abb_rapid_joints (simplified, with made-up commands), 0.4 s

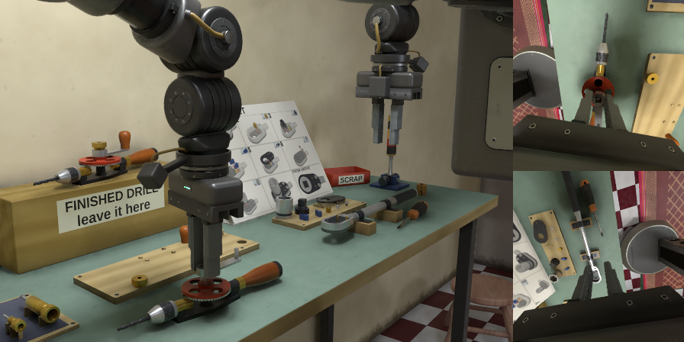R joints 118 42 -118 128 -71 10 83, 444 -285 889, 0 0 -100, -100 0 0, 22. L joints 97 22 -114 115 -68 -4 79, 463 163 768, 0 0 -100, 98 -21 0, 22. Torso joints 632. Camera -28 627 1033, 64 -74 -20, -76 -65 0
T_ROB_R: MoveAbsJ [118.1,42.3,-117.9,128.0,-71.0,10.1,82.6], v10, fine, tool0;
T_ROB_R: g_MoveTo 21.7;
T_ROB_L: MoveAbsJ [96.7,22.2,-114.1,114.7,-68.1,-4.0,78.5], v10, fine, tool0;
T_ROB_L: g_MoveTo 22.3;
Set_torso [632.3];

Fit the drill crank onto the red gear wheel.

T_ROB_L: MoveAbsJ [95.4,22.1,-114.5,113.8,-67.6,-5.0,77.7], v30, fine, tool0;
T_ROB_L: g_MoveTo 11.7;
